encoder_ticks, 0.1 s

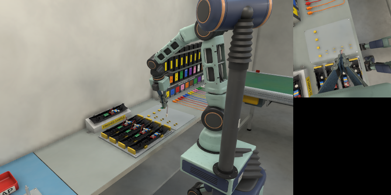R joints -12 4 -17 122 -20 54 96, 396 -114 945, 2 -30 -95, -100 -2 -2, 0. Torso joints 255. Base. Camera -306 800 1448, 63 -68 -37, -74 -67 -3
1917,2091,1854,3433,1820,2657,3135,0,255,0,0,2048

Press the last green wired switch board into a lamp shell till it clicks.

1859,2045,1903,3487,1791,2680,3245,0,255,0,0,2048
